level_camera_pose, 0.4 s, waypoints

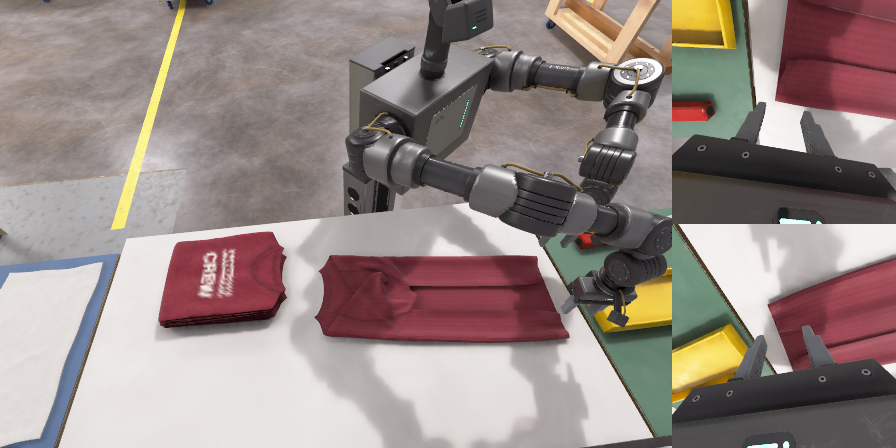R 578 813 354, 0 100 0, -100 0 8, 51. L 594 814 555, 0 100 0, -100 0 8, 49. Base. Camera 956, -2 79 62, 100 3 0
R644703339500600500400500508051 L648704389500600500400500508049 B500500500

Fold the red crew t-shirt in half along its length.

R644703338500600500400500508051 L648703389500600500400500508049 B500500518
